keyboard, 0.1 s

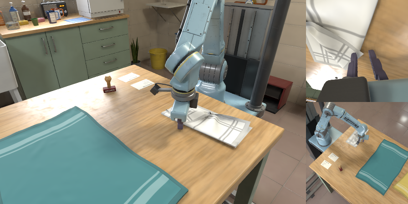R 84 396 552, 3 99 10, -28 11 -96, 26. Base. Camera 415, -1 52 86, 100 2 0

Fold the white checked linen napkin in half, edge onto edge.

> f1
